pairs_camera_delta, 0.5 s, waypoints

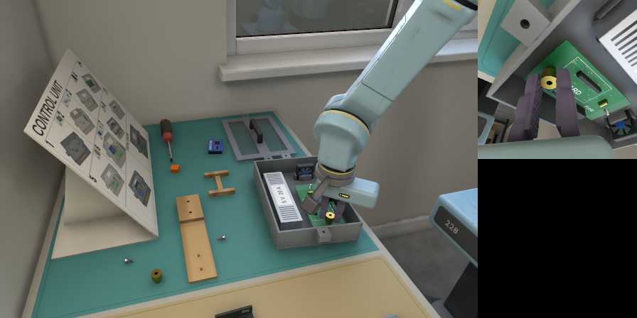R 171 105 643, 0 83 56, -91 -24 34, 15. Base. Camera 495, 1 -82 -57

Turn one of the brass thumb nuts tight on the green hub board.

position x=+6 y=-1 z=+6 rotation rx=+0.0 ry=+52.2 rz=+35.5 grip=-15 | base forward=+0 left=+0 turn_left=+0.0
